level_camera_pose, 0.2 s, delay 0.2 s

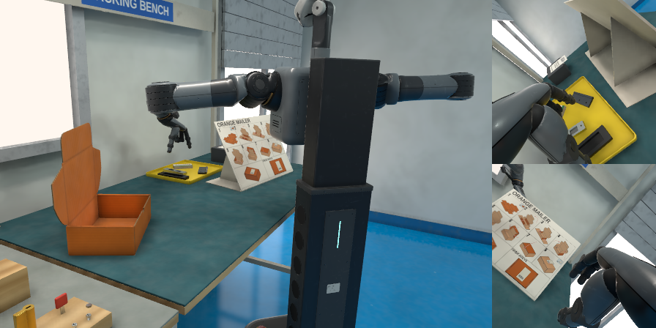R 400 237 1703, -37 91 19, -80 -42 44, 52, tips 17 12 124, 27 81 124, 6 81 125, -13 40 67. L -271 332 1559, 1 100 0, -49 1 -87, 71, tips 17 13 122, 29 -105 124, 6 -44 75, -13 -40 67. Base. Camera 1299, 1 24 97, 100 -4 0
R600559676463591519420458544052t500500500i500500500m500500500r500500500 L432583640501600500451501413071t500500500i500500500m500500500r500500500 B500500500

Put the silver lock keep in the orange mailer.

Ri500499500m500499500 L426588655501600500451501413043t500481497i499518497
